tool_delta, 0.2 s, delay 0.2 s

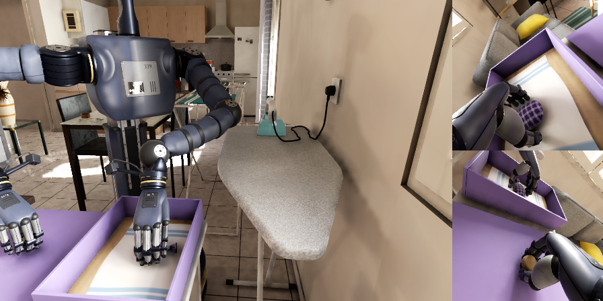R -467 421 521, 0 100 0, 87 0 -50, 13, tips 15 30 124, 21 61 125, 4 56 125, -13 53 122, -28 55 109. L -183 425 510, 0 100 0, -9 0 100, 66, tips 15 -6 124, 21 -87 125, 4 -87 126, -13 -88 122, -27 -86 110. Base. Camera 1192, 0 33 94, 100 0 0

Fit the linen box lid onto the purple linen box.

R501500484500500500487t501507498i500495499m500498499r500500500l500500500 L500501487500500500501t500500500i500500500m500500500r500500500l499496499 B500500500
